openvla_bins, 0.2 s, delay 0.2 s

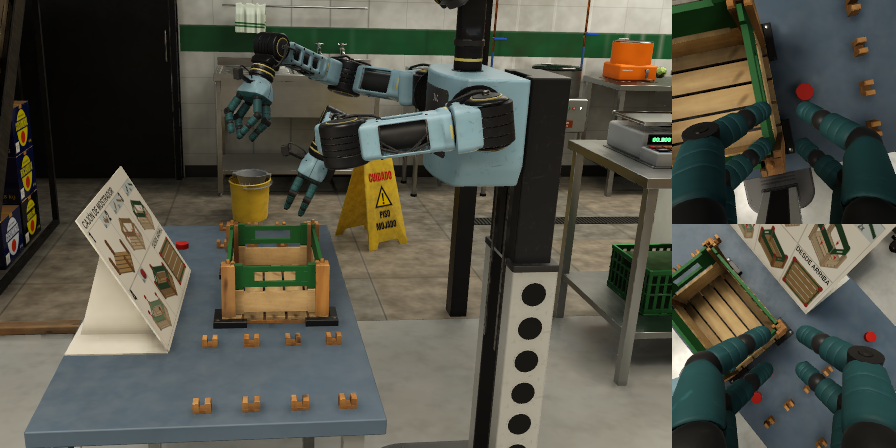R -221 -218 1745, -30 94 -14, -83 -19 52, 20, tips 19 -18 131, 19 18 131, -19 18 131, -19 -18 131. L -96 -45 1784, -42 85 31, 10 -29 95, 20, tips 19 18 131, 19 -18 131, -19 -19 131, -19 18 131. Base. Camera 665, 2 -95 -30

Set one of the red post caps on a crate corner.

128 128 128 128 128 128 47 128 128 128 128 128 128 128 128 128 128 128 128 131 129 149 129 154 140 102 128 128 128 128 128 128 128 128 128 128 128 128 128 128 128
